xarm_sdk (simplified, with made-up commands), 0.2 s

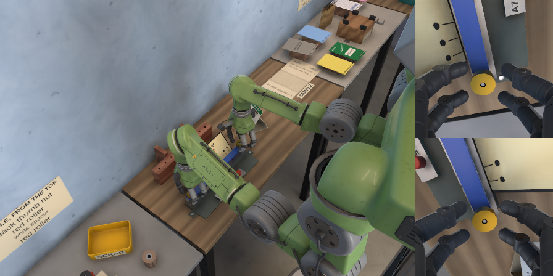R 532 -130 73, 0 0 -100, 95 -33 0, 35, tips 18 -25 147, 18 26 146, -18 25 147, -18 -26 146. L 530 142 72, 0 0 -100, -97 24 0, 35, tips 19 26 147, 18 -25 147, -18 -26 147, -18 25 147. Base. Camera 20 602 1078, 46 -50 -74, -77 -64 -5
right.set_servo_cartesian([531.5, -129.5, 72.6, 179.9, 0.2, 71.0])
right.set_gripper_position(234)
right.move_thumb(18.4, -25.1, 146.5)
right.move_index(18.4, 25.7, 146.5)
right.move_middle(-18.4, 25.1, 146.7)
right.move_ring(-18.4, -25.5, 146.4)
left.set_servo_cartesian([530.3, 142.4, 71.5, -179.9, 0.1, -104.0])
left.set_gripper_position(236)
left.move_thumb(18.5, 25.6, 146.6)
left.move_index(18.4, -25.3, 146.8)
left.move_middle(-18.4, -25.6, 146.6)
left.move_ring(-18.4, 25.4, 146.6)
base.move(0.0, 0.0, 0.0)

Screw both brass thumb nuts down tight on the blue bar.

right.set_servo_cartesian([531.8, -129.1, 71.7, 180.0, 0.2, 84.5])
right.set_gripper_position(235)
right.move_thumb(18.4, -25.1, 146.6)
right.move_index(18.4, 26.1, 146.9)
right.move_middle(-18.4, 25.2, 146.8)
right.move_ring(-18.4, -25.5, 146.2)
left.set_servo_cartesian([530.1, 141.7, 71.2, -180.0, 0.1, -76.0])
left.set_gripper_position(234)
left.move_thumb(18.6, 25.9, 146.7)
left.move_index(18.4, -25.7, 146.7)
left.move_middle(-18.4, -25.6, 146.5)
left.move_ring(-18.4, 25.5, 146.6)
base.move(-0.1, 0.0, 0.0)
